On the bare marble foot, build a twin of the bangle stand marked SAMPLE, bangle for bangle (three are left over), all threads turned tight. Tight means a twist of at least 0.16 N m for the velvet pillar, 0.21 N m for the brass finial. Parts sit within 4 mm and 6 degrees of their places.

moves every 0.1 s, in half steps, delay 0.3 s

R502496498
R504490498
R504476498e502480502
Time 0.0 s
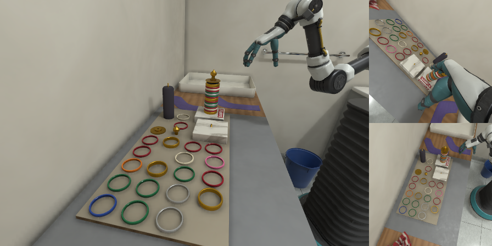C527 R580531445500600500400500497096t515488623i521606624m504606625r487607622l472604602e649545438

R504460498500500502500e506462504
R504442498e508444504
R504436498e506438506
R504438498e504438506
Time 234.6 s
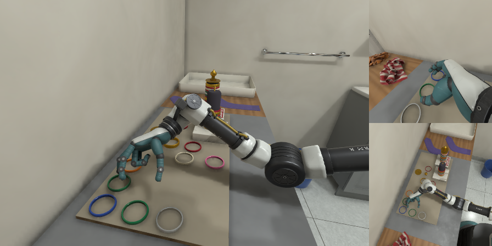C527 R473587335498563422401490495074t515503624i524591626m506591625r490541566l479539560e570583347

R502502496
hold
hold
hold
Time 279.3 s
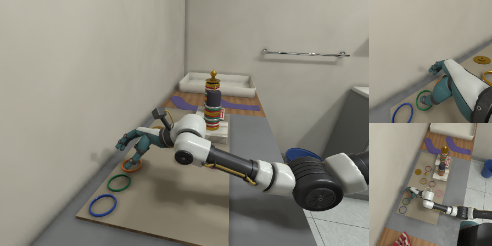C527 R455589359428563470454490588074t515503625i524591626m506591625r490540566l479539559e576579328

hold
hold
hold
hold
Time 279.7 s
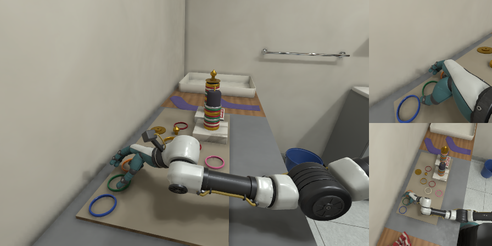C527 R453595355427563473458490590074t515503625i524591626m506591625r490540566l479539559e576579324

hold
hold
R500494502
R500494504
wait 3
R504510498
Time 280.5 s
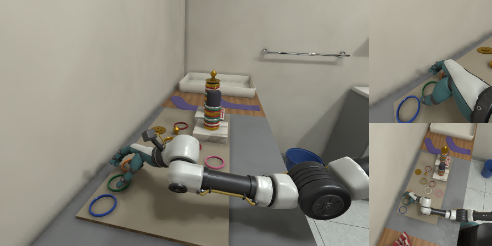C527 R453595355427563473457490590074t515503625i524591626m506591625r490540566l479539559e576579324

R504522498
R504534498
R502530500t500503500i500496500m500495500
R502530498
R502526498t500503500i500496500m500495500
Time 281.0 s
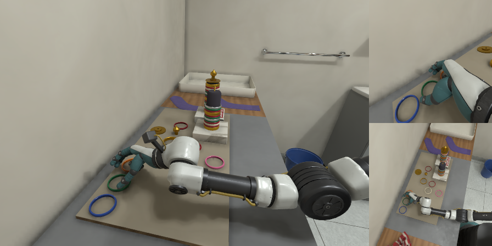C527 R453598355427563473457490590074t515503625i524591626m506591625r490540566l479539559e576579325

R502518498t499503500i500496500m500496500
Rt498504500i500496500
Rm500497500
hold
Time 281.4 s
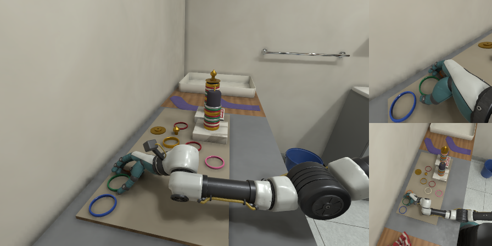C527 R453603356427562473457490590068t517505625i524588626m506587625r490540566l479539559e576579325

Rt496505500
hold
Rm499500500
R502510496t496502500m499499500
R502502496t496506500i500498500m499497500r500500498l500500499
R502498496r500500497l500500497
R502494496t497505500m500497500
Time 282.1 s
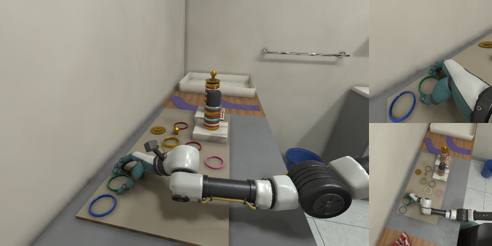C527 R453603356427562472457490590066t519504624i524584626m507586625r490540566l479539559e576579325

R502490498r500500497
R502484498r500501498l500501499
R502474498m500498500
R504464498t500503500
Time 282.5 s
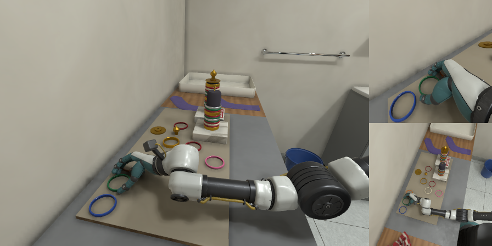C527 R453603356427563472457490590064t517505624i524582626m506586625r490540563l479539557e576579325

R510452504500504502500r499500501
R521438513500508500500
R536426530500512500500
R552418550502514500500
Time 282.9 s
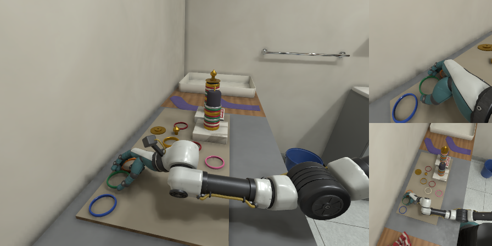C527 R453597356427563473458490590063t516506624i524582626m506586625r490541562l478540556e576579325

R565420563502514500500
R573422569500516500500
R576422570500516500500
R578426570500516500500
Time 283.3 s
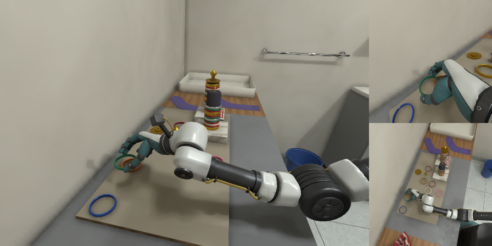C527 R460586363425563479465489593063t516506624i524582626m506586625r490541562l478540556e578582326

R578426570500514500500
R580428570500514500500
R580426570500516500500
R580428570500516500500
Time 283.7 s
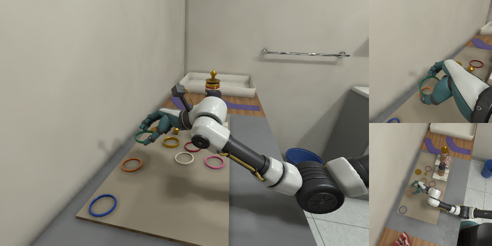C527 R476571378423562487475490596063t516506624i524582626m506586625r490541562l478540556e583586335

R579428568500516500500
R581430568500516498500
R583432568500516498500
R584432572502516500500
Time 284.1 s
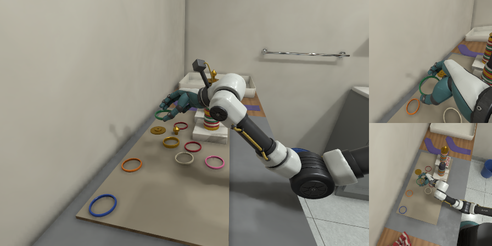C527 R488559391422562494484490598063t516506624i524582626m506586625r490541562l478540556e585586344

R586436572502516500500
R586440572500516500500
R590446572500518500500
R592452574500518500500
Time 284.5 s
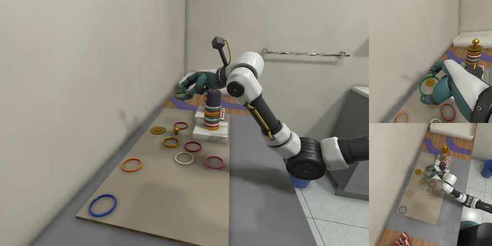C527 R503547405422562502494489599063t516506624i524582626m506586625r490541562l478540556e590582357

R592468574500518500500
R592486576500520500500
R577512562500518498500
R554536543500514498500
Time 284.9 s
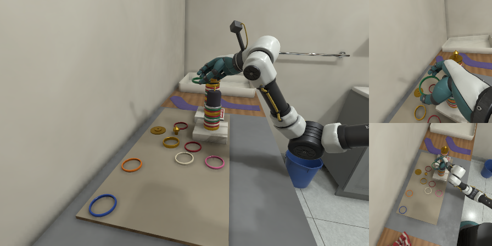C527 R520538419423562511505489599063t516506624i524582626m506586625r490541562l478540556e600577373

R529540521500510500500
R510526506
hold
hold
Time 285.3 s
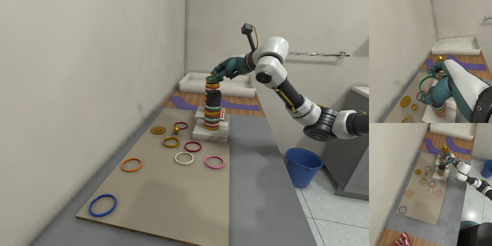C527 R532542431425563519516490598063t516506624i524582626m506586625r490541562l478540556e621571389

R502496498
hold
hold
hold
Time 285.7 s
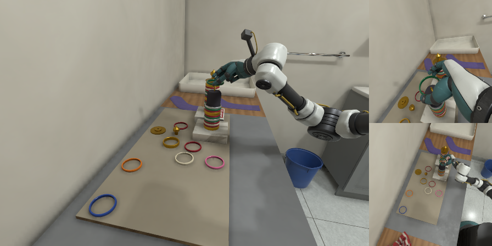C527 R533544431425563520517490598063t516506624i524582626m506586625r490541562l478540556e625571390

hold
hold
R502496496
R500496496
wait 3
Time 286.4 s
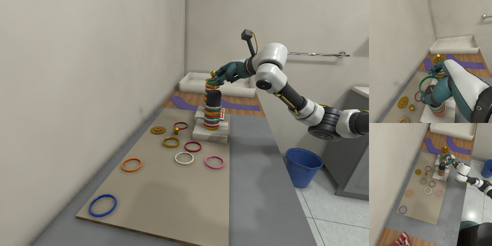C527 R533545431425563520517490598063t516506624i524582626m506586625r490541562l478540556e625571390

R502512498
R502530498
R500538498
R500532498
R500528498
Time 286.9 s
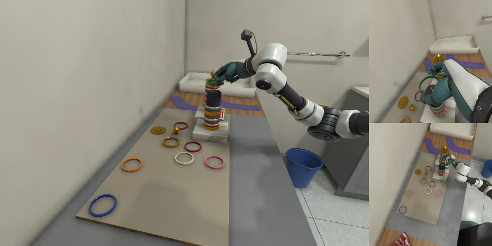C527 R533545431425563520517490598063t516506624i524582626m506586625r490541562l478540556e625571390

R502530496
R502532498
R502534498
R502536498
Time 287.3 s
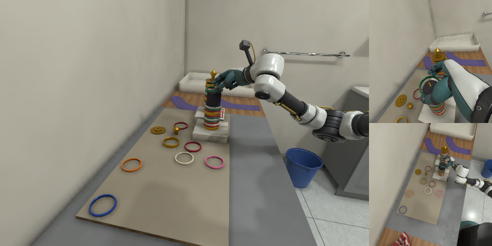C527 R533552432425563520517490598063t516506624i524582626m506586625r490541562l478540556e630573390

R502538496
R500534496
R500528498t500502500
R500516498t500501500m500499500
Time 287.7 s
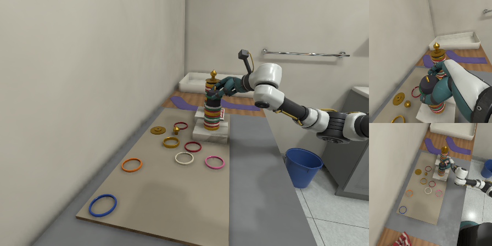C527 R533559432425563520517490598063t516506624i524582626m506586625r490541562l478540556e634574390

Rt500499500i500501500m500501500
Rt500497500i500503500m500504500
Rt500495500i500506500m500505500
Ri500509500m500505500r500500502l500500501
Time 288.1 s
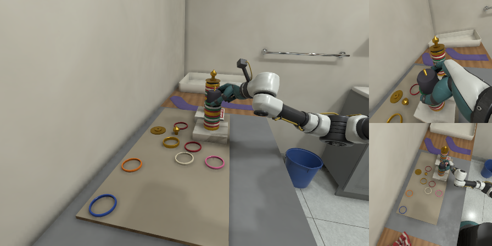C527 R533566432425563520517490598064t516506624i524582626m506586625r490541562l478540556e636577389

Rt499498500l500499502
Rr500500502l501499503
Rr500500502
hold
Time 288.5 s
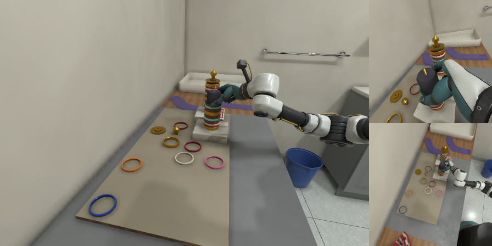C527 R533566431425563520517490598075t516501624i524590626m507592625r490541563l478540557e636577389

hold
R522476493500504500500t500504500m500498500
R541456488500508498500t500508500i500497500m500496500r500500498l500500498
R553426477500518498500t500501500i500499500m500499500r500499500l500500501
R547414470500524496500m500501500r500500501l500500501
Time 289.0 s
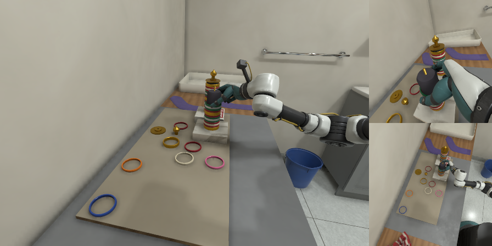C527 R533566431425563520517490598076t515501624i524592626m507592625r490541566l479539559e636577389

R524420465500526496500i500501500
R502440464498522496500
R488454465498522496500t500499500
R480460459498524496500
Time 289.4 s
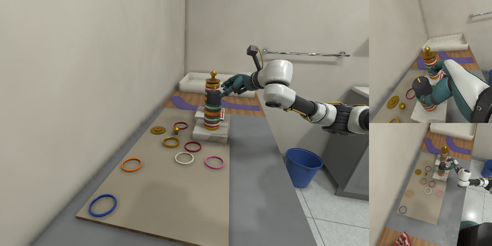C527 R542553428428564529529489595072t515504624i524591626m507591625r490540566l478539560e638569394

R470466449498528496500
R455472438498532496500
R436492429498536496500
R422518424496538494500
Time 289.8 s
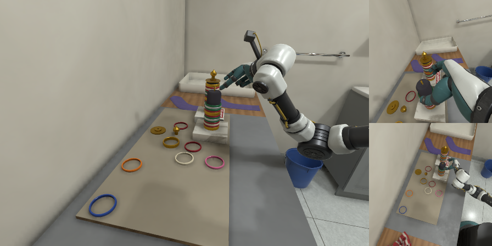C527 R540545423435566538542490590074t515503624i524591626m507591625r490540566l478539560e611581378

R416550430496536494500
R419574444498534496500
R432594461498528496500
R443604475498522498500
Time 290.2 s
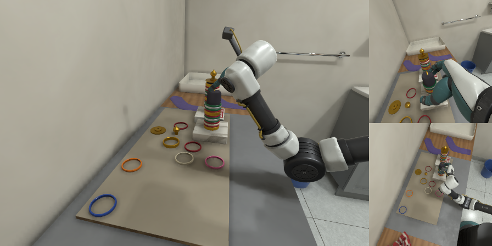C527 R529546411447569550561491578074t515502624i524591626m507591625r490540566l478539560e585580353

R455612486498518498500
R461618490498516500500
R472618495498512500500
R480612497498510500500
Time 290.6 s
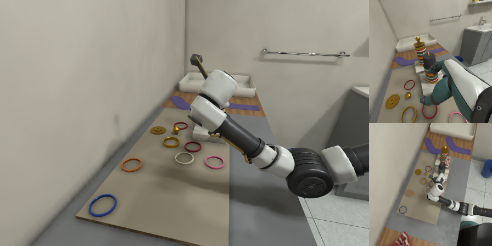C527 R516567404459571558575490565074t515502624i524591626m507591625r490540566l478539560e579580338

R490602498498508500500
R496582498498506500500
R500550498
R502518498
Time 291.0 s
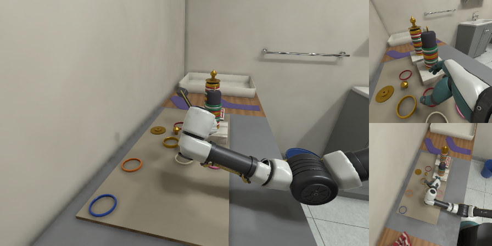C527 R511586404464571560580490560074t515502624i524591626m507591625r490540566l478539560e579581336

R502500498500500500500
hold
hold
hold
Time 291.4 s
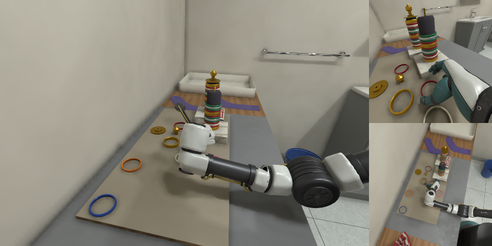C527 R511595404465572560581491558074t515502624i524591626m507591625r490540566l478539560e580583335

R502508498
R502522498
R502534498
R502532498t500505500i500496500m500495500
R502530498
R502526496t500505500i500496500m500495500
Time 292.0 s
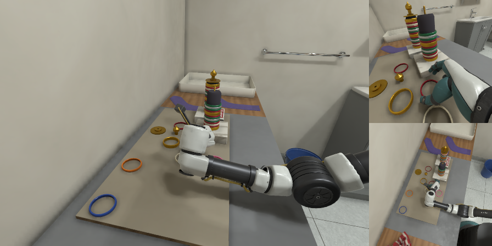C527 R511598404465572560581490558074t515502624i524591626m507591625r490540566l478539560e581583335

R502518496t499505500i500496500m500496500
R502516500t498501500i500501500m500499500
Rt497505500i500499500m499497500r500500499l500500499
Rt497507500i500499500r500500497l501500497
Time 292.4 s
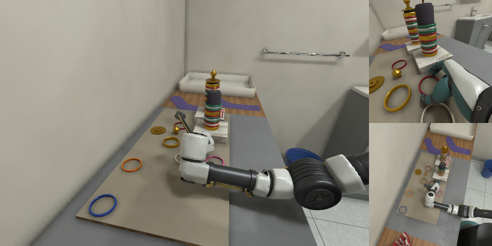C527 R511603404464571560581491558066t517506624i524587626m507587625r490540566l478539560e581584334

Rm499496500
Rt497508500i500498500m499495500r500500497
Rr500500497l500500498
R502510502t496507500l500500498
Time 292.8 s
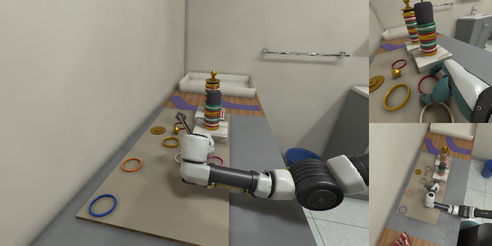C527 R511603403464571560581491559065t519507624i524586626m508587625r490540565l478539559e582584334

R500502502t496506500r500500497l500500498
R500498502t496505500m498496500r500501498l500501498
R502494502i500501500r500501499l500501499
R504490502t498505500r500501501
R504486500m500497500l501500501
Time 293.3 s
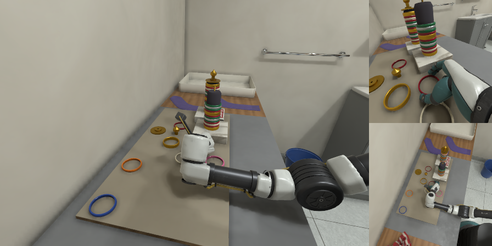C527 R511603403464571560580491559063t518508624i524584626m507587625r490540561l479539555e581584334

R504476498t499504500
R502464498r500500501l501499501
R502448496
R502428498l500500501
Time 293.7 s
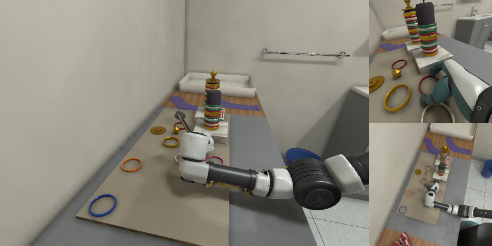C527 R511602404465572560581491558062t516508624i524585626m506586625r490541561l479540555e581584335

R504404498
R506382500
R508370500
R512368501
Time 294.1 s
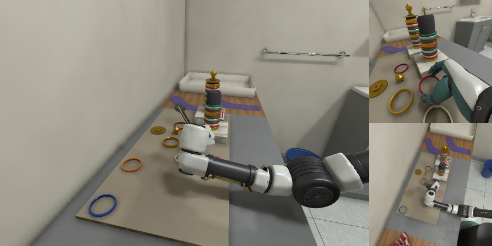C527 R511594404465572560581490558063t516508624i524585626m506587625r490541562l479540556e580582335

R516366505
R521368511
R527372519
R535378528
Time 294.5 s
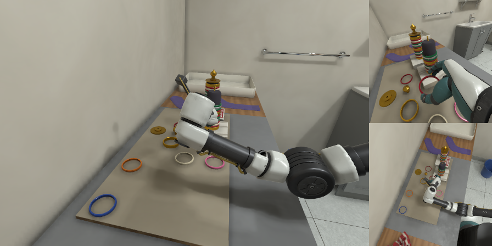C527 R512569404465572560581491558063t516508624i524585626m506587625r490541562l479540556e574573337

R548392546
R559410565
R566442585
R567476595
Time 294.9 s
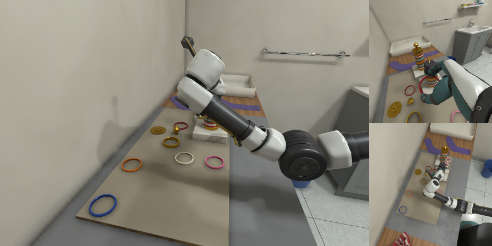C527 R516549408465572560581490558063t516508624i524585626m506587625r490541562l479540556e571566341

R554514585
R537542560
R519546529
R508528508
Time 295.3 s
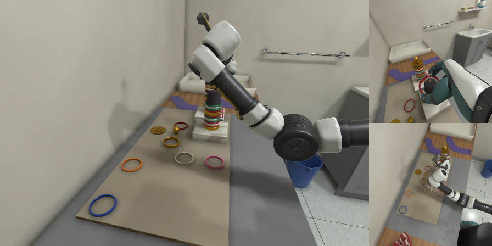C527 R529537425465572560581490558063t516508624i524585626m506587625r490541562l479540556e576562356

Rt500503500r500500501
hold
hold
hold
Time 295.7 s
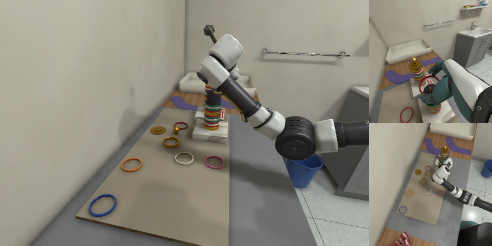C527 R532544431465572560581490558063t516508624i524585626m506587625r490541562l479540556e580567359

R502514500
R502530502
R504540502
R504534500
R502530498
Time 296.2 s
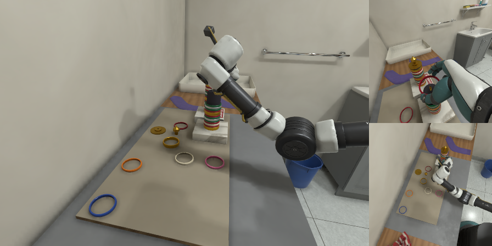C527 R532545431465572560581490558063t516508624i524585626m506587625r490541563l479540556e580567359

R502528496
R502532496
R502536496
R502542498
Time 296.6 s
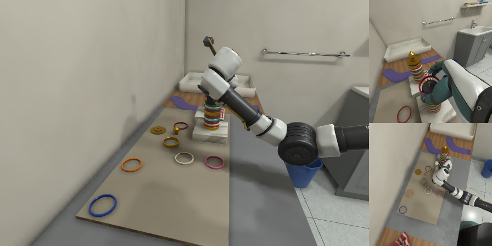C527 R532553432465572560581490558063t516508624i524585626m506587625r490541563l479540556e583572360

R502540498m500498500
R502526498t500501500m500499500
R502510498t500499500i500501500m500501500
Rt500496500i500504500m500503500
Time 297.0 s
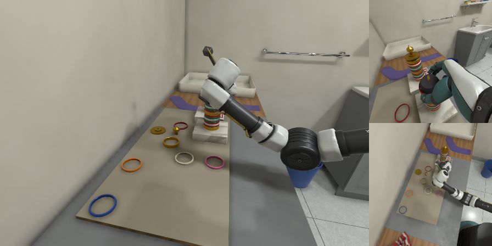C527 R532560431465572560581490558063t516508624i524585626m506587625r490541563l479540556e586576359

Rt500495500i500506500m500505500
Rt499494500i500506500m500505500r500500502l500500501
Rm500503500l500500502
hold
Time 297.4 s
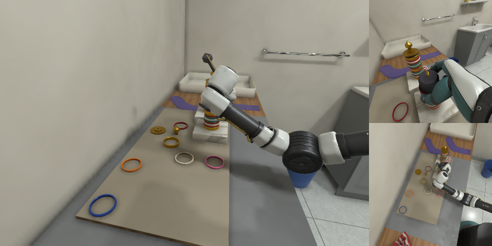C527 R532564432465572560581490558065t516507624i524586626m506588625r490541563l479540556e587578359

Rr500499501
Rr500499501l500499501
Rr500499501
hold
Rl501500501
hold
R507490486t500504501m500499500
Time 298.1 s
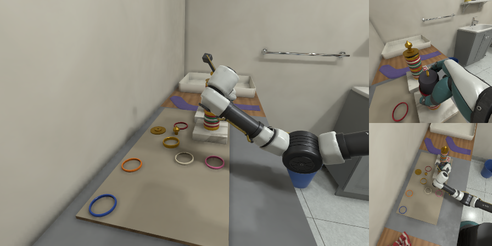C527 R532564432465572560581490558076t515501624i524592626m506592625r490540566l478539559e587578359

R521478469t500509501i500497500m500496500r500501498l500500498
R529474443502502500500t500503500i500500499m500499500r500501500l500500499
R534482418502508502500t500505500i500498500m500498500r500500499l500500499
R517506403502510502500t500495499i500501500m500501500r500500501l500500501
R489532402504512502500m500501500
R458552410504510502500r500500501
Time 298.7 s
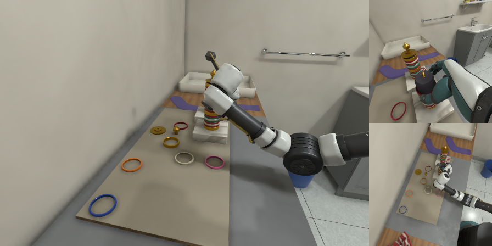C527 R535561427465571561581490558068t515507625i524590625m506590625r490541565l479539558e588580358

R434560419504508502500
R424556430
R419554436502498502500
R419552438502494502500
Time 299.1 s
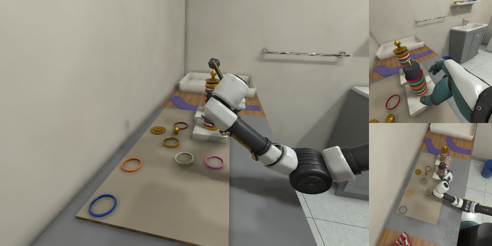C527 R535566410468570564585490552073t515503624i524591625m506591625r490540566l479539559e586585345

R417552438502492502500
R419556440502490502500
R425560444502490502500
R440562453502490502500
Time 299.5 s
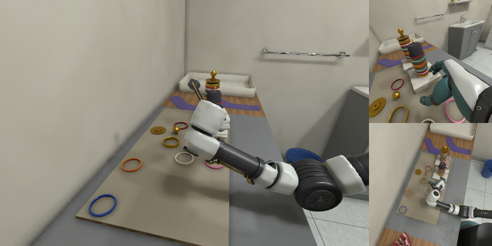C527 R518578396468568566585490552074t515502624i524591626m506591625r490540566l479539559e579583330

R460562464
R481548479
R494526490
hold
